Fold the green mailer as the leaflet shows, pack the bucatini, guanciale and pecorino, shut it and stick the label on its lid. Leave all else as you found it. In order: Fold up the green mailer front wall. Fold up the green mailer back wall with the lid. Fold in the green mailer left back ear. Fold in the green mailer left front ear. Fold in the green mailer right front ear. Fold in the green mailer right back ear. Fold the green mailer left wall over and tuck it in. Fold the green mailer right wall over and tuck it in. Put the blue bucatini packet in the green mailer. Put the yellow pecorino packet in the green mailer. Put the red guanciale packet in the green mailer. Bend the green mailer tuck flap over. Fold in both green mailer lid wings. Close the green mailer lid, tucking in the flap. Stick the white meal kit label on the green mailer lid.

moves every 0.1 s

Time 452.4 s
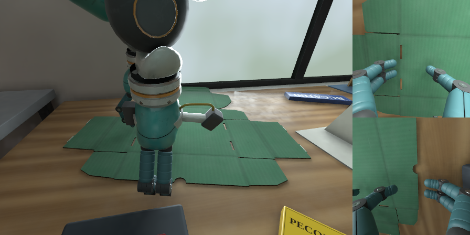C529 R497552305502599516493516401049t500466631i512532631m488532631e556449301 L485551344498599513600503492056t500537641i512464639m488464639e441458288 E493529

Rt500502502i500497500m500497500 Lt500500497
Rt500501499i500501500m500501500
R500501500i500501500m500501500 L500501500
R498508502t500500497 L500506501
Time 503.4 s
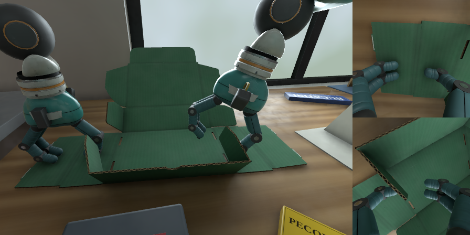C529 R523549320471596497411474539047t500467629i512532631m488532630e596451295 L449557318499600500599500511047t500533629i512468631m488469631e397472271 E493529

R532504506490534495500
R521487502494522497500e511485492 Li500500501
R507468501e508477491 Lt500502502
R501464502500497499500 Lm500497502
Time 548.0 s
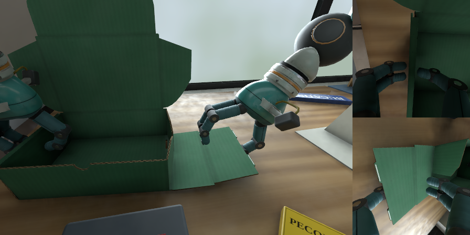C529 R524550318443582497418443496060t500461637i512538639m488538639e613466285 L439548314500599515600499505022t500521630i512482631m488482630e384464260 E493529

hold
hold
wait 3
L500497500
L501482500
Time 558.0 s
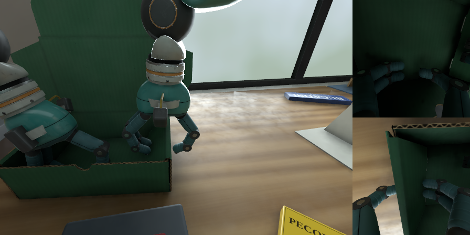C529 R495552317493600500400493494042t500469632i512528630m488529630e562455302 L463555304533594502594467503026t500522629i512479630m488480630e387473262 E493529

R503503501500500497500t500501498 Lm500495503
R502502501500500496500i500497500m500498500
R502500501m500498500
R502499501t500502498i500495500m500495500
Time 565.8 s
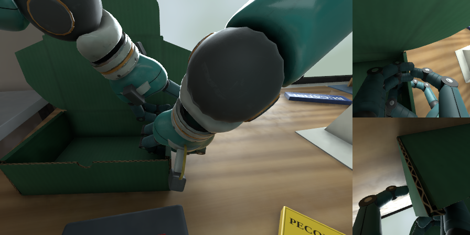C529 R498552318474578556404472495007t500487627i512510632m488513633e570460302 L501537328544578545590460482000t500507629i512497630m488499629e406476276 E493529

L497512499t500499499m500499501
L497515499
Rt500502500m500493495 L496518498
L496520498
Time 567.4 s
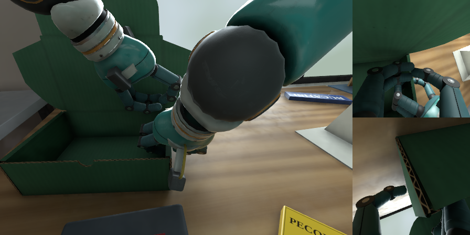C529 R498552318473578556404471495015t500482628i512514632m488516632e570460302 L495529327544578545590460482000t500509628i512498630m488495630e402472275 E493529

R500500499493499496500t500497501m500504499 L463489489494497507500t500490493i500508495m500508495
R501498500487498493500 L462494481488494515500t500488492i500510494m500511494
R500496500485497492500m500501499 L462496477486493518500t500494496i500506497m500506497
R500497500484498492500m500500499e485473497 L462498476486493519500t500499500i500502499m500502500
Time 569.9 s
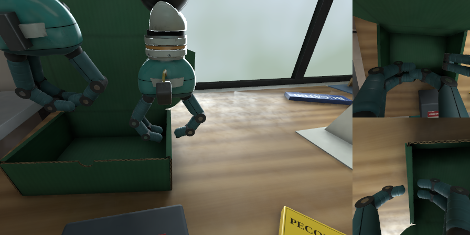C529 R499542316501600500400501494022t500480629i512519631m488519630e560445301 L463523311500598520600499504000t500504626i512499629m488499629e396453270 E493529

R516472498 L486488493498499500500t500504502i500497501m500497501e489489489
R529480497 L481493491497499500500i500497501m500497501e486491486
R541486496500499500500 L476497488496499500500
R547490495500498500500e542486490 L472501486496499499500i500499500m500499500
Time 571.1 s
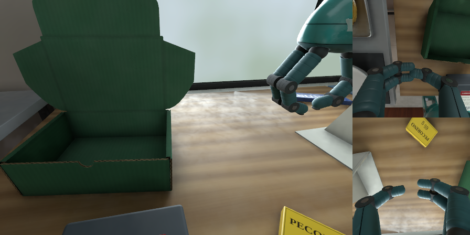C529 R556525310501600500401501488022t500480629i512519631m488519630e611431278 L428522293501600504599499510000t500506628i512497630m488497630e374447243 E493529

R548491495499499500500 L471502485495499500500
R537493496 L478501490497499500500t500501500
R517497498 L490500495
R504500500500499499500 Lt500495497i500504497m500504497
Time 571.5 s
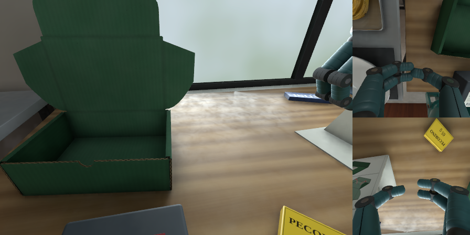C529 R569523309500600500401500487022t500480629i512519631m488519630e622432267 L420522290501600500599499511000t500507628i512496630m488496630e371446235 E493529

Lt500490494i500508495m500508495
Lt500488492i500510493m500510493
Lt500493495i500506496m500506496
Lt500498499i500502499m500502499
R499499501 L500499500t500503502i500499501m500499501
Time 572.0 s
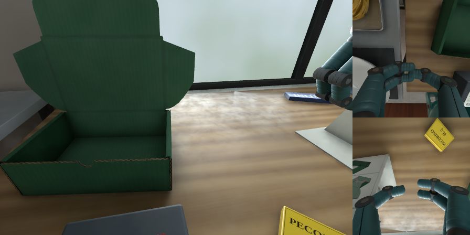C529 R569523309501600500401501486022t500480629i512519631m488519630e622432268 L420522290501600500599499511000t500504626i512499628m488499628e371446235 E493529

Lt500504502i500498501m500498501
Li500498501m500498501
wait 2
Lt500501501
Lt500506506i500493506m500492507
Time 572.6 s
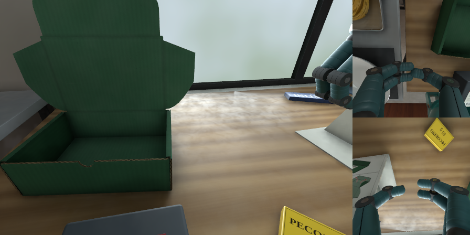C529 R569523309501600500401501487022t500480629i512519631m488519630e622432268 L420522290501600500599499511000t500507628i512496630m488496630e371446235 E493529

Lt500526518i500474518m500473518
Lt500551520i500451520m500451520
Lt500557512i500439511m500445512
Lt500545501i500455502m500459502
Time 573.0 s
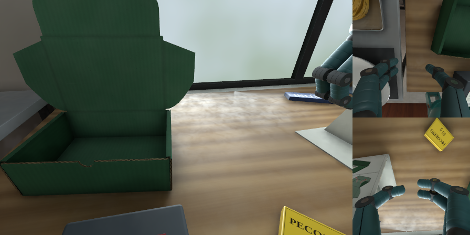C529 R569523309501600500401501487022t500480629i512519631m488519630e622432268 L420522290501600500599499511079t500550649i512454651m488455651e371446235 E493529

Lt500525496i500473496m500476497
Li500488496m500485496
Li500494498
Rt500500501
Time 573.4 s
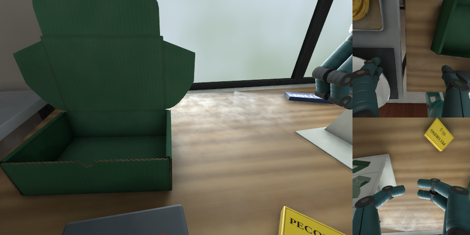C529 R569523309501600500401501487022t500480629i512519631m488519630e622432268 L420522290501600500599499511126t500575646i512427647m488428647e371446235 E493529

Rt500494507i500506506m500506506
Rt500478516i500523515m500523516
Rt500462517i500542516m500543517
Rt500453510i500547510m500548510
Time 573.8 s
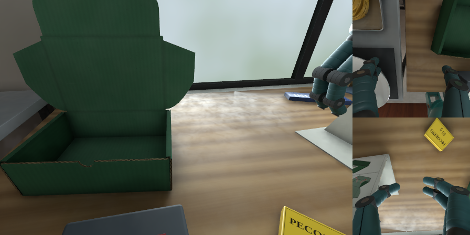C529 R569523309501600500401501487060t500462644i512539645m488539645e622432268 L420522290501600500599499511126t500575645i512426647m488426647e371446235 E493529

Ri500534502
Rt500480498
Rt500492498i500506498m500506498
hold
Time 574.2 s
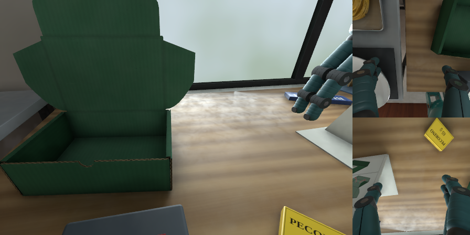C529 R569523309501600500401501487126t500428647i512572647m488573647e622432268 L420522290501600500599499511126t500575645i512426647m488426647e371446235 E493529

Rt500496498
Ri500501500m500501500
Rt500497498 B498497507
Rt500497499 B493489520
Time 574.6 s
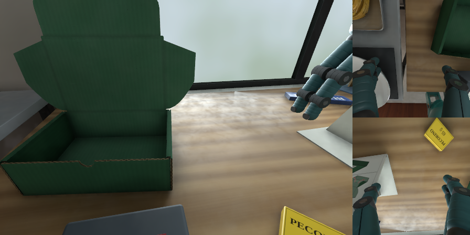C529 R569523309501600500401501487126t500425645i512574646m488574646e622432267 L420522290501600500599499511126t500575645i512426647m488426647e372446235 E493529

Rt500499500 B488481535
R503500498t500501501 B484474547
L503499499 B482470554
B482470556
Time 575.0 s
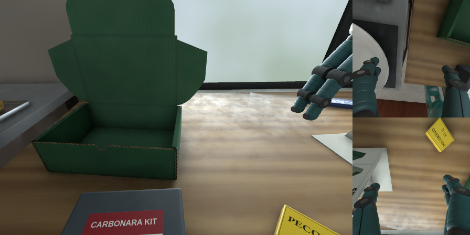C529 R569523309501600500401501487126t500424645i512574647m488574647e622432268 L420522290501600500599499511126t500575645i512426647m488426647e371446235 E493529

B483473552
B486478542
B491485528
B497493513
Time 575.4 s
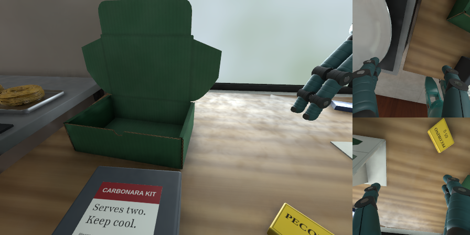C529 R569523309501600500401501487126t500425645i512574647m488574647e621432268 L420522290501600500599499511126t500575645i512426647m488426647e371446236 E493529

B500495508
B501490516
B500482530
B500475542
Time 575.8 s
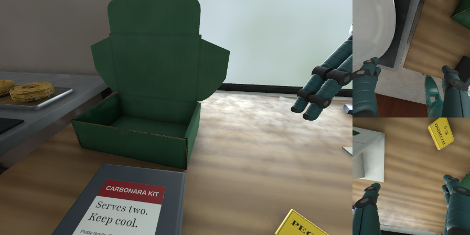C529 R569522309501600500401501487126t500425645i512574647m488574647e623432267 L421522290501600500599499511126t500575645i512426647m488426647e372446235 E493529

B500471549
B501469552
B501470550
B501474544
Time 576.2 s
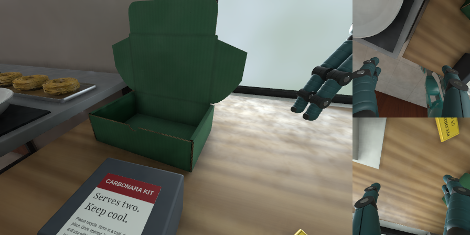C529 R569523309501600500401501487126t500425645i512574647m488574647e622432268 L420522290501600500599499511126t500575645i512426647m488426647e371446235 E493529

B500480535
B500487522
B500495509
hold
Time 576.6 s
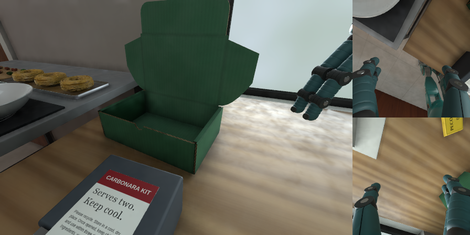C529 R569523309501600500401501487126t500425645i512574647m488574647e621432268 L420522290501600500599499511126t500575645i512426647m488426647e371446235 E493529

hold
hold
hold
hold
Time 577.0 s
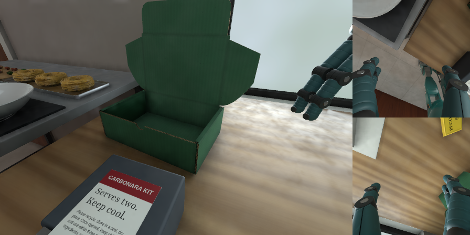C529 R569523309501600500401501487126t500425645i512574647m488574647e622432268 L420522290501600500599499511126t500575645i512426647m488426647e371446235 E493529

hold
hold
E492497
E468489
E435477
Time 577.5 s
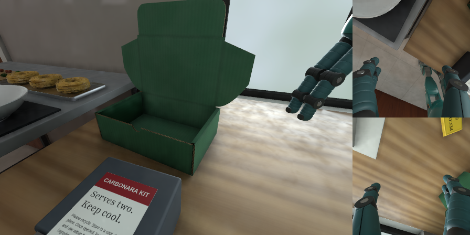C528 R565523311501600500402501483126t500425645i512574647m488574647e620432272 L418522286501600500599499515126t500575645i512426647m488426647e371446230 E490529

E405465
E388459
E390459
E410467
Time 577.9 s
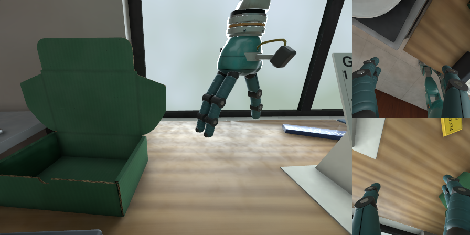C519 R525526329501600500418501443126t500425645i512574647m488574647e592435317 L402525244501600500583499556126t500575645i512426647m488426647e384450173 E465519

E444479
hold
hold
hold
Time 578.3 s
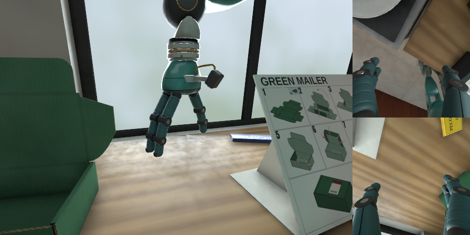C515 R506528332501600500431501428126t500425645i512574647m488574647e573437332 L401527225501600500571499571126t500575645i512426647m488426647e397451152 E454515

hold
hold
hold
R507492507500507500500t500504500i500496500m500495500
R516486515500514500500t500512500i500488500m500488500
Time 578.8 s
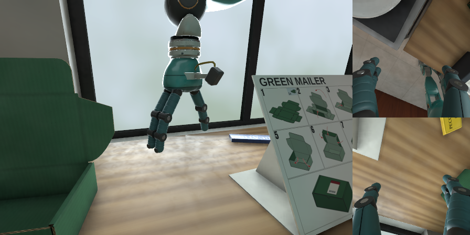C515 R508525334501600500426501433126t500427646i512572647m488571647e575437332 L401527224501600500571499571126t500575645i512426647m488426647e397451151 E454515

R527493525500523500500t500512500m500488500
R534504533500531500500t500511500i500489500m500489500
R537509536500534500500t500507500i500489500m500489500
R538509537500534500500t500506500i500489500m500489500
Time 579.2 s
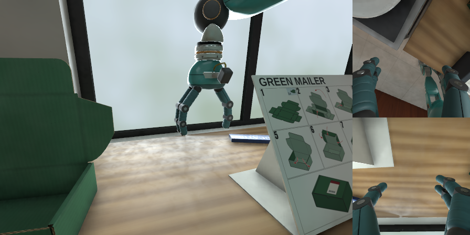C515 R522527348501600500404501473099t500440646i512557647m488557647e588440329 L401527224501600500571499571126t500575645i512426647m488426647e397451151 E454515

R538509537500534499500t500505500i500489500m500489500
R538509536500534499500t500506500i500496500m500496500
R538509536501534500500t500507500i500496500m500496500
R538509536501534500500i500501500m500501500
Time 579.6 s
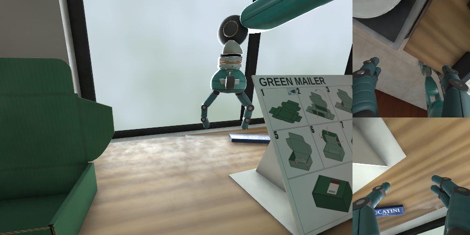C515 R539531364501600500403501525085t500447646i512550647m488550647e596444325 L401527224501600500571499571126t500575645i512426647m488426647e397451151 E454515

R537509536500534500500t500502500i500494500m500494500
R537509536500534500500i500498500m500498500
R537509536501534499500i500499500m500499500
R537508536501533499500t500512500i500493500m500493500
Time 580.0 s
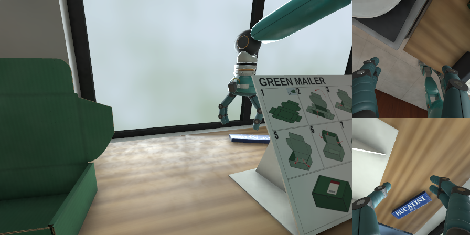C515 R556535380501600500429501571082t500448646i512547647m488547647e598446325 L401527224501600500571499571126t500575645i512426647m488426647e397451151 E454515

R537508536500533500500t500503500i500500499m500501500
R537509536500534500500t500505500i500496500m500496500
R537510536501534499500t500497500i500503500m500503500
R537509536501533499500t500498499
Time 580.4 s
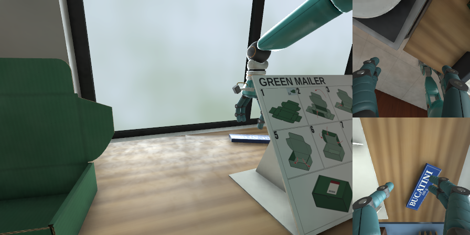C515 R573539395501600499474501596075t500453646i512545647m488545647e592449329 L401527224501600500571499571126t500575645i512426647m488426647e397451151 E454515

R534508533501530500500
R530507530501528500500
R523505523501522500500e485528511
R512502512e493517505
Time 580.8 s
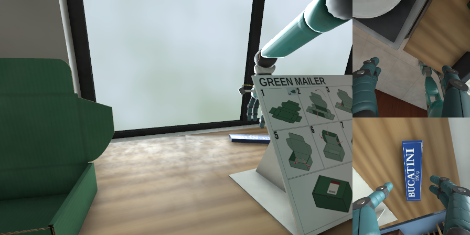C515 R584542406500600499510501599078t500452645i512547647m488547647e584460335 L401527224501600500571499571126t500575645i512426647m488426647e397451151 E454515

R505501503500502499500
hold
hold
R499517501
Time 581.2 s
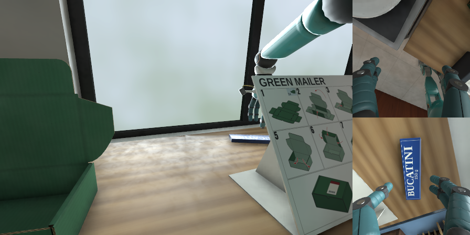C515 R584543407501600499510501599078t500452645i512547647m488547647e583462336 L401527224501600500571499571126t500575645i512426647m488426647e397451151 E454515

R499534502
R500539501
R500533501
R500522500
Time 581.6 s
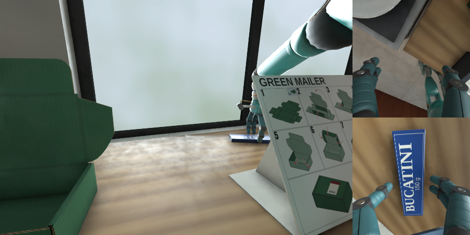C515 R584558407501600499510501599078t500452645i512547647m488547647e579473337 L401527224501600500571499571126t500575645i512426647m488426647e397451151 E454515

R500512500
hold
R500502500
Rm500501500
Ri500501500m500502500
Rt500505500i500496500m500497500
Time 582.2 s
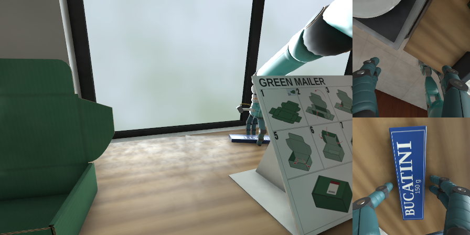C515 R584560407501600500510500599077t500452645i512547647m488546647e578476337 L401527224501600500571499571126t500575645i512426647m488426647e397451151 E454515

R500499499i500495500m500495500
R500498499
R500497500t500505500i500495500m500495500
R500498500t500505500i500495500m500495500
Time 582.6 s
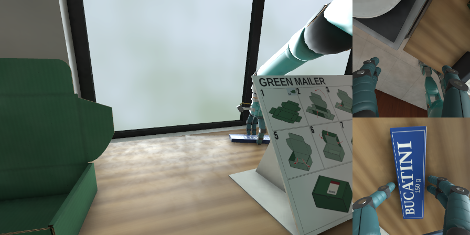C515 R584559407501600499510501599066t500458645i512541647m488541647e578475337 L401527224501600500571499571126t500575645i512426647m488426647e397451151 E454515

Rt500505500i500495500m500495500
Rt500505500i500495500m500495500
Rt500505500i500495500m500495500
Rt500505500i500495500m500495500
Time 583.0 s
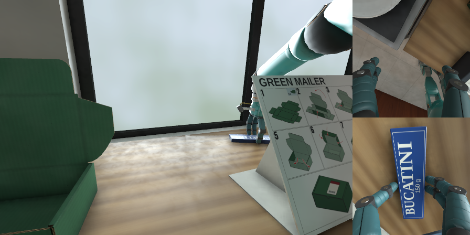C515 R584559407501600499510501599055t500463645i512536647m488536647e578475337 L401527224501600500571499571126t500575645i512426647m488426647e397451151 E454515

Rt500505500i500495500m500495500
Rt500505500i500495500m500495500
Rt500502500i500498500m500498500
Rt500507499i500495499m500495499
Rt500513497i500491498m500491498
R500499500t500514497i500490498m500490498
R500494500t500514497i500489498m500489498
R500487500t500514497m500489498
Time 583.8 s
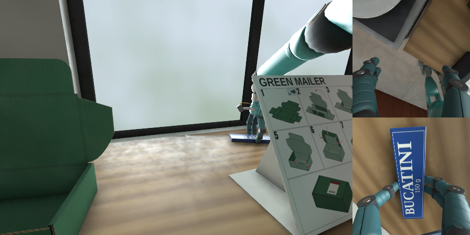C515 R584558407501600499510501599049t500466645i512533647m488533647e579474337 L401527224501600500571499571126t500575645i512426647m488426647e397451151 E454515

R500480500
R500475500
R500475500
R500480500
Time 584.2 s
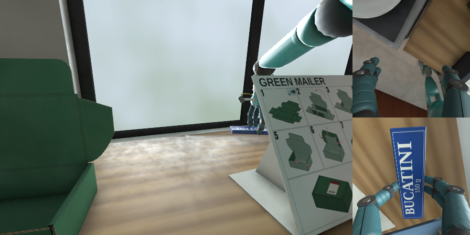C515 R584548407501600499510501599049t500466645i512533647m488533647e582467336 L401527224501600500571499571126t500575645i512426647m488426647e397451151 E454515

R500489500
R499496500
hold
hold
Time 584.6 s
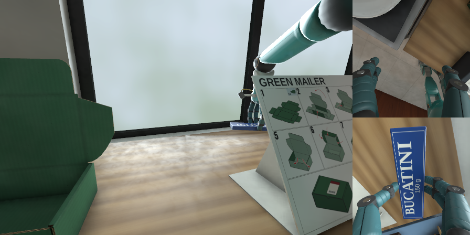C515 R584546407501600499510501599049t500466645i512533647m488533647e582465336 L401527224501600500571499571126t500575645i512426647m488426647e397451151 E454515

E502501
E517502
E546506
E580509
